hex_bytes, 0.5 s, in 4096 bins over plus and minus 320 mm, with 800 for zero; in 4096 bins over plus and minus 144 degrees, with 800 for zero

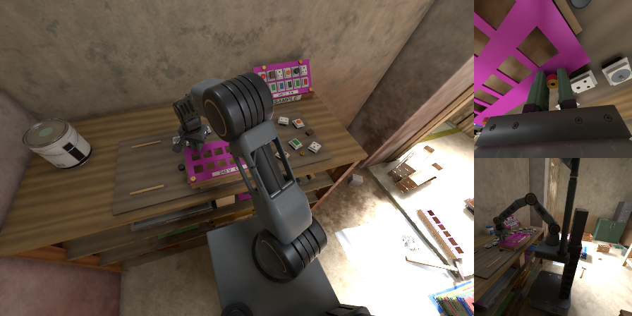R -165 597 484, 0 100 0, -97 0 23, 17. Base. Camera 677, 0 82 57, 100 0 0

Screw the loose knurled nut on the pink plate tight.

8008008008017FEB0BFFF800800800
